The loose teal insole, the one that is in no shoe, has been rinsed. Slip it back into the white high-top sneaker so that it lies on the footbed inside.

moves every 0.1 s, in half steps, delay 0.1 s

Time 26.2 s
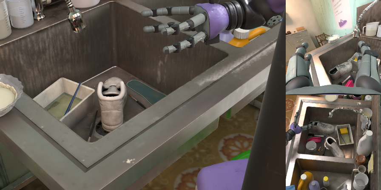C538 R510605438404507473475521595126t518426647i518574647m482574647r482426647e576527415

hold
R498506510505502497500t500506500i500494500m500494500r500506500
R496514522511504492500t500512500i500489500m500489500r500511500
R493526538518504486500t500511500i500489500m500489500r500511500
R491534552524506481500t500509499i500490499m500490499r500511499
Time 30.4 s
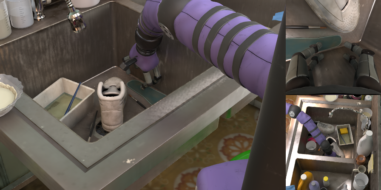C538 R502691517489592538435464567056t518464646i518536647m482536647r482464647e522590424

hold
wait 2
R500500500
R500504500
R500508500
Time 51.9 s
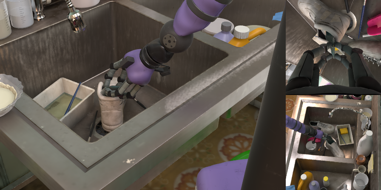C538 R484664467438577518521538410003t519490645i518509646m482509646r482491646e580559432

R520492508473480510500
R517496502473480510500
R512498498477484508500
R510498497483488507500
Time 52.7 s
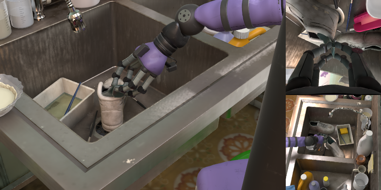C538 R489663466431571486536517408003t519491645i518510646m482509646r482491646e598590433

hold
hold
R495502498504508498500
R489504497505516497500
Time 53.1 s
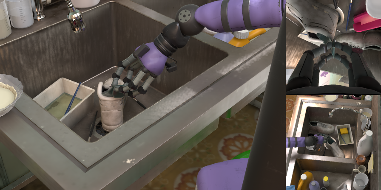C538 R489663466431572487535517408003t519491645i518510646m482509646r482491646e598589433

R486508494508524494500
R483510493510530493500
R478510489509532495500
R480512488509532495500
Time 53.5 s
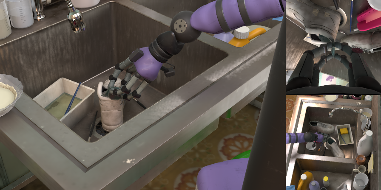C538 R485665465434575505518522404003t519491645i518510646m482509646r482491646e589571434

R482510487509532495500e331360476
R482504491510532497500e317386457
R484504499512534496500
R482506500511534494500
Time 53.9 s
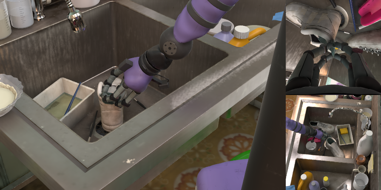C538 R481667463439575525495528404003t518490645i518509646m482508645r482491646e552547426

R484506499511528494500
R487506498506522494500
R494508497503512496500
hold
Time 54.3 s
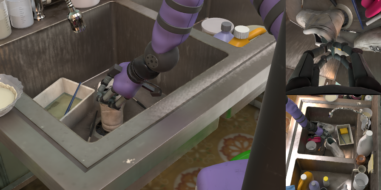C538 R478668464448575541478534409003t518490645i518509645m482508645r482491646e534544418

R499504498
hold
hold
hold
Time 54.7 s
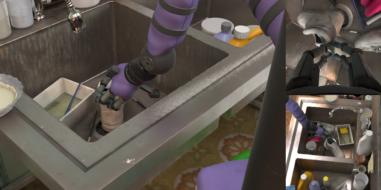C538 R478668464448575542478535409003t518490645i518509645m482508645r482491646e534544418

hold
R502502499503494496500
R503502501505486493500
R506502503506476490500
R509500504507472487500
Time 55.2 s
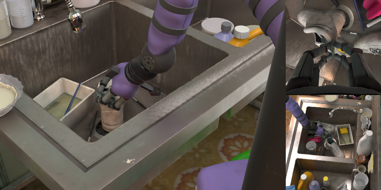C538 R479668464448576539489539409003t518490645i518509645m482508645r482491646e535543418

R507498505509470486500
R506496506509468486500
R509498509505468488500
R512498510502468490500
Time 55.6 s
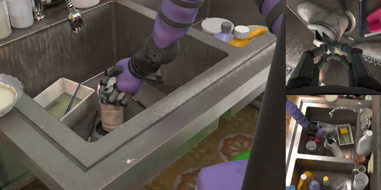C538 R481668465447579531515544411003t519490645i518509645m482508645r482491646e542544421

R515500510501466493500
R514502513499468494500
R506502520491478491500e650598557
R499502528483488489500
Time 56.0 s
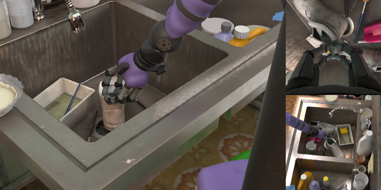C538 R483668467448584517537540416003t519491645i518509646m482508645r482491646e567556431

R498502526479492491500
R496504518482494491500
R496506509486498494500
hold
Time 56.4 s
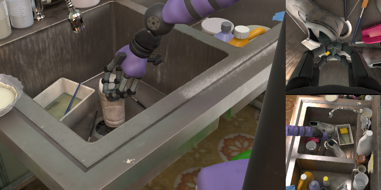C538 R483669470454588503542525413003t519491645i518510646m482508645r482492646e575571435

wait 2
R498502501t499505497i500489495m500489495r500511494
R497500499t500486502i500509501m500510501r500490500
R497500499t500468502i500531502m500532502r500468501
Rt500464501i500536501m500538501r500463501
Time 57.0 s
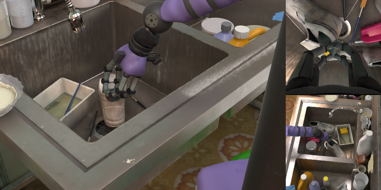C538 R483668470454589503542525413006t519489645i518511645m482509645r482490646e575571436

Ri500531500m500532500r500469500
Ri500515499m500515499r500485499
Rt500497500
hold
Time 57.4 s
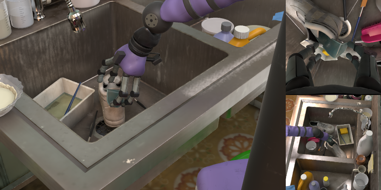C538 R482669471453588503542525413077t519453646i518547647m482547647r482454647e575571436

hold
Rt500496500i500504500m500504500r500496500
Rt500490500i500510500m500510500r500490500
Rt500488500i500512500m500513500r500487500
Rt500491500
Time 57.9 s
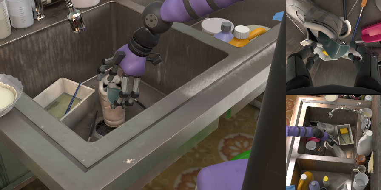C538 R482669470453588503542525413095t519444647i518555647m482555647r482445647e575571436

hold
hold
hold
hold
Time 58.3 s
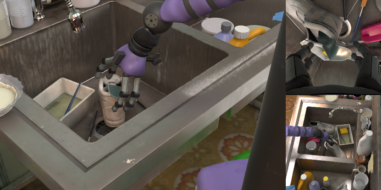C538 R482669470453588503542525413103t519440647i518559647m482560647r482440647e575571436

hold
hold
hold
hold
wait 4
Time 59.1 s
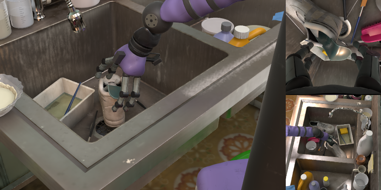C538 R482669470453588503542525413103t519440647i518559647m482560647r482440647e575571436

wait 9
R502498499503506496500t500505500i500497500m500496500r500504500
R504498498504514495500t500511500i500491500m500491500r500510500
R504498495507522492500t500512500i500489500m500489500r500512500
R508500494509526491500i500489500m500489500r500512500
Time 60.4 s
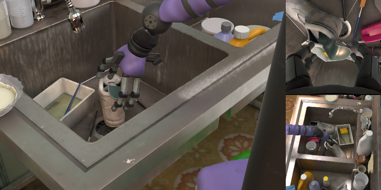C538 R483669470456590508536526410091t519448647i518554647m482555647r482446647e570563434

R505498493509528491500t500504500i500489500m500489500r500512500
R507500496508530489500t500503500i500489500m500489500r500512500
R507498496510530488500t500504500i500489500m500488500r500512500
R506498494509528491500t500507500i500489500m500489500r500505500
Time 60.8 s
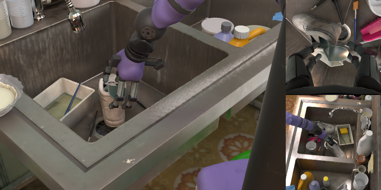C538 R485669470467591523518530406071t519454647i518541647m482541647r482460647e550547425

R504498495507524492500t500508500i500495500m500495500r500505500
R504498500505520493500t500511500i500496500m500496500r500504500
R503496501t500502499i500495499m500495499r500506499
R502498499t500506499i500487498m500487498r500513498
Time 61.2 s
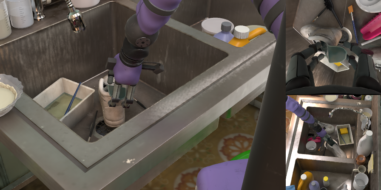C538 R486668469476592532504534406053t519465647i518534647m482534647r482467647e535542417

Rt500503500i500499500m500499500r500501500
R499500498502500499500t500506499i500495499m500495499r500505499
Rt500501501i500506501m500506501r500494501
hold
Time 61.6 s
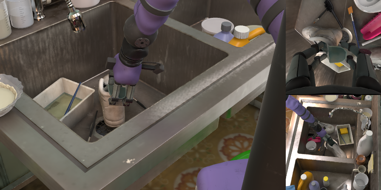C538 R486668469476591533504535406042t519469646i518527646m482527646r482473646e533541416

Rt500499501
R497492504497502504500
R495484507497504508500
R500480509499504507500
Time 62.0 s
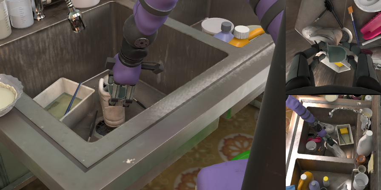C538 R486667470475591532502534406048t519468647i518532647m482532647r482468646e536541417

R500478504498502505500
R505476504498502505500
R506478503
R500488500499502503500
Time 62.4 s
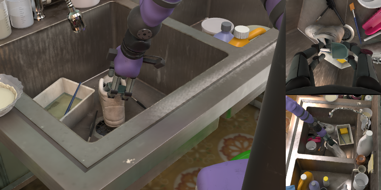C538 R486662471472590532499533406048t519468647i518532647m482532647r482468646e542539418

hold
hold
hold
R504498498501500497500t500503500i500497500m500497500r500503500
R504498495502500495500t500506500i500495500m500495500r500505500
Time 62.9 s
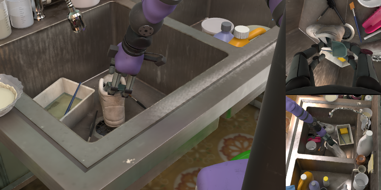C538 R486662471471590532498533405048t519468647i518532647m482532647r482468646e542538418

Ri500495500m500495500
Rt500506500i500495500m500495500r500505500
Rt500506500i500495500m500495500r500505500
Rt500506500i500495500m500495500r500505500
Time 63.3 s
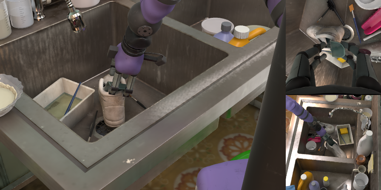C538 R487661471473591532499533406035t519475647i518526647m482526647r482473646e541538417

Rt500506500i500495500m500495500r500505500
Rt500506500i500495500m500495500r500505500
Rt500506500i500495500m500495500r500505500
Rt500506500i500495500m500495500r500505500
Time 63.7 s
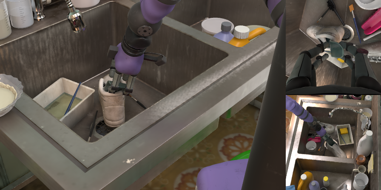C538 R487661471473591532499533406022t519483647i518521647m482521647r482479646e541538417

Rt500506500i500495500m500495500r500505500
Rt500506500i500495500m500495500r500505500
Rt500506500i500495500m500495500r500505500
Rt500506500i500495500m500495500r500505500
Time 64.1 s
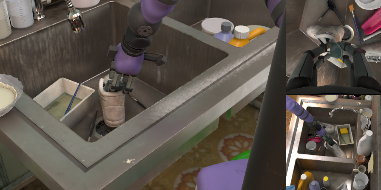C538 R487661471473591532499533406009t519490647i518515647m482515647r482485647e541538417

Rt500506500i500494500m500495500r500505500
Rt500506500i500494500m500495500r500505500
Rt500506499i500494499m500494500r500505500
Ri500492499m500494500r500505500
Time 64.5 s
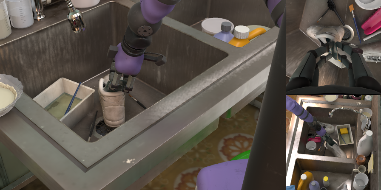C538 R487661471473591532499533406001t519495648i518512648m482510647r482490647e541538417

Rt500504498i500496498m500494499r500506499
Rm500492499r500507499
Ri500497498m500491498r500508498
R500502500495498498500t500508496i500489495m500490495r500510495
R499504498486496499500t500515493i500478491m500480489r500520490
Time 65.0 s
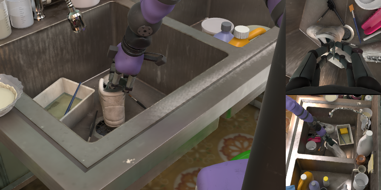C538 R486662470474591531500532405001t519496648i518512648m482508649r482490649e544539419

R502502499477494499500t500521488i500470484m500472482r500529483
R501502497470492498500t500521488i500469484m500471482r500529483
R502502495465490498500
R497504495463490499500t500521488
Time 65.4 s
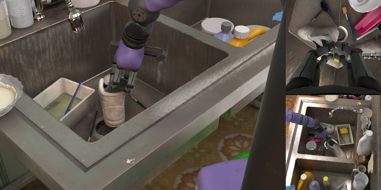C538 R488662470474596509505511401000t518496647i518511647m482507648r482492647e562553430

R494506497463490499500
R495506498465488498500
R495506498464488496500
R496508500464490496500
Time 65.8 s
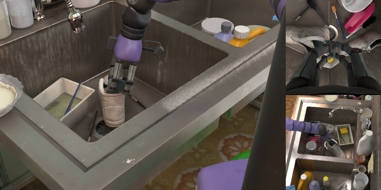C538 R486663468476595480514483402000t518496647i518511648m482507648r482492647e561570435

R501508502468492499500
R504506503474494498500
R503504501485496497500
hold
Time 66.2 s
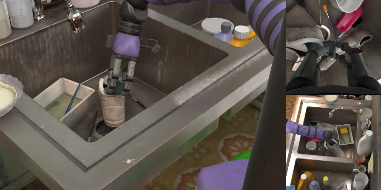C538 R486665468479590460518464409000t518497647i518512648m482507648r482492647e553582435

hold
R501500502
hold
hold
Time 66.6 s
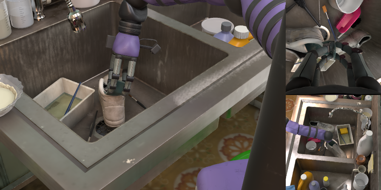C538 R486665468480590461518464409000t518497647i518512648m482507648r482492647e553582435

hold
R499498498507502501500
R499496498517506502500
R501492497524508503500
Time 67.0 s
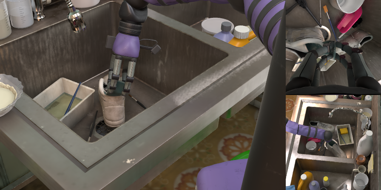C538 R486665468478592467516470406000t518497647i518512648m482507648r482492647e557578436

R501492497529508503500
R502490499532508501500
R502492499533510503500
R501494497533510503500
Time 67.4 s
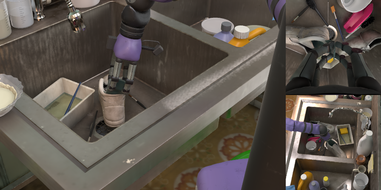C538 R486663469475596491510493401000t518496647i518511648m482507648r482492647e563563434

R502494499533510503500e498436479
R501496497533508503500
R501498497533508503500
R498496496533508503500
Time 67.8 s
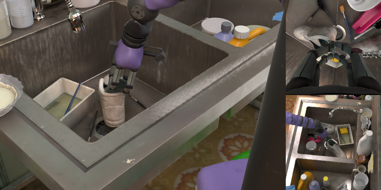C538 R486663469473595517503519402000t518496647i518511647m482507647r482492647e558548428

R499496498530508502500
R502498499522508502500e388450433
R503500496512506501500m500472483
R507506496506504499500
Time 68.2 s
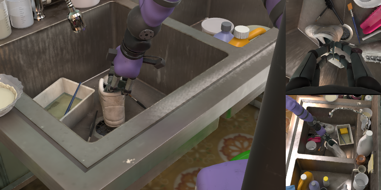C538 R486663469473590534498535406000t518496647i518511647m482507647r482492647e535537414

R502498504509504500500
R497488506509502500500
hold
hold
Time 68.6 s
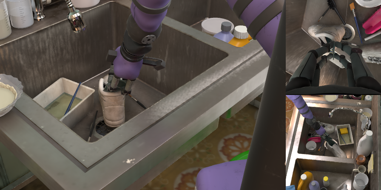C538 R487662470473588538497539408000t518496647i518511647m482507647r482492647e521536404

hold
R496500500
hold
Rt500516491i500475487m500477487r500523487
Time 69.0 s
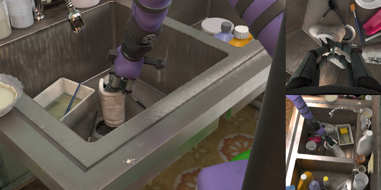C538 R487662470473588538497539408000t518496647i518511647m482507647r482492647e521536404

Rt500499497i500492495m500495495r500505495
Rt500481499i500511499m500515499r500486499
Rt500477500i500517500m500521500r500481500
Rt500478500i500520501m500523501r500479501
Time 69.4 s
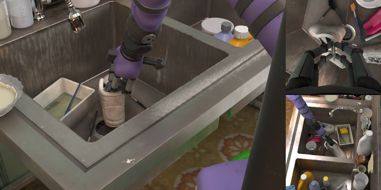C538 R486662470473588538497539408020t518481647i518517646m482517646r482483646e521536404

Rt500490500i500512500m500513500r500488500
Rt500498500i500504500m500504500r500496500
hold
Rm500499500
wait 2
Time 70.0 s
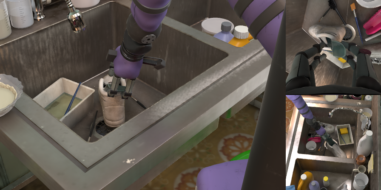C538 R486662470473588538497539408040t518472647i518528647m482529647r482472647e521536404

hold
hold
R503498496
R504498495
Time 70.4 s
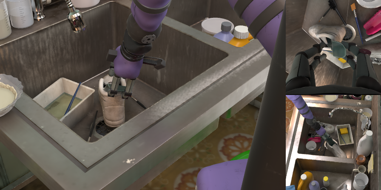C538 R486662470473588538497539408040t518472647i518528647m482528647r482472647e520536403

hold
hold
R504500503
Rt500501500i500499500r500501500
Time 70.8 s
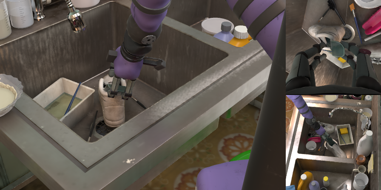C538 R487662469473588538497539408040t518472647i518528647m482528647r482472647e520536403

Rt500505500i500495500m500495500r500505500
Rt500505500
Rt500505500i500495500m500495500r500505500
Rt500505500i500495500m500495500r500505500
